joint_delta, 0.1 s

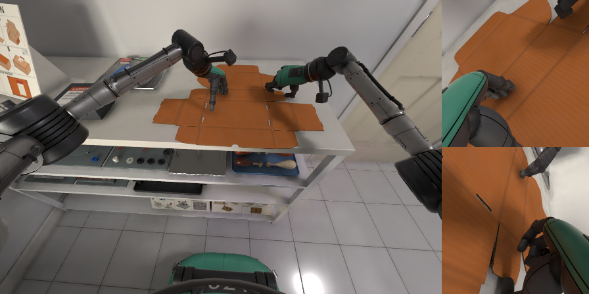R joints 68 31 -43 61 83 -59 -76, 707 -184 908, 48 1 -88, 20 97 12, 25, tips 19 17 108, 17 72 108, 6 43 74, -10 40 66, -21 39 59. L joints 82 26 -69 75 62 -66 28, 642 43 922, -9 -8 -99, -93 35 5, 96, tips 15 12 123, 21 -106 124, 4 -103 126, -13 -107 122, -28 -104 102. Torso joints 225. Base. Head 3 43. Camera 143 4 1269, 62 4 -78, 6 -100 -1

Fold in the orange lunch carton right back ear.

R514494498505494492519485t501508497i500500500m500500501r500500501l500500500 L498491498480514492487500t500500500m501505501
